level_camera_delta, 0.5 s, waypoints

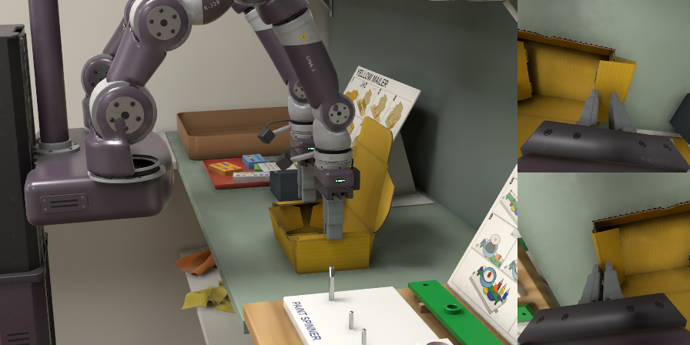R 124 507 1488, 0 100 0, -17 0 99, 10. L 88 496 1691, 0 100 1, -17 -1 99, 22. Base. Camera 584, -1 26 97, 100 2 0

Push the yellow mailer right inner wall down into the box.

R498514499500500501491 L502500500500499501500 B501500500
